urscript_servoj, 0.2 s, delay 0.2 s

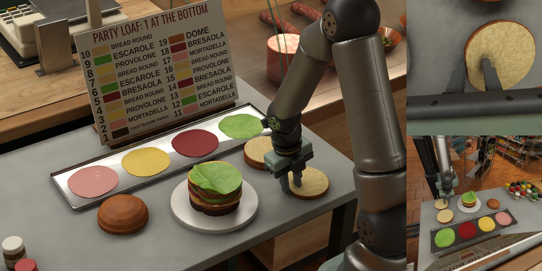R joints 96 23 0 133 -24 26 16, -37 -364 18, -18 0 -98, -98 0 18, 25. Torso joints 512. Camera 820 605 1070, -43 -69 -58, -84 53 -1
servoj([1.6747, 0.3940, 0.0011, 2.3135, -0.4154, 0.4513, 0.2784])
rq_move(197)
set_torso([0.512])

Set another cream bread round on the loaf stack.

servoj([1.6987, 0.3936, -0.0018, 2.3126, -0.4139, 0.4417, 0.2510])
rq_move(225)
